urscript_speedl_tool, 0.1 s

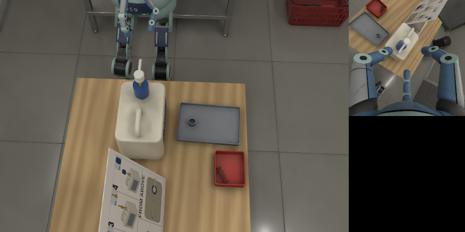R -118 922 741, 5 75 -66, -99 -5 -14, 70, tips 0 -43 147, 38 22 147, -37 21 146. Camera 1310, 0 89 45, 100 1 0

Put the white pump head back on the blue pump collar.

halt
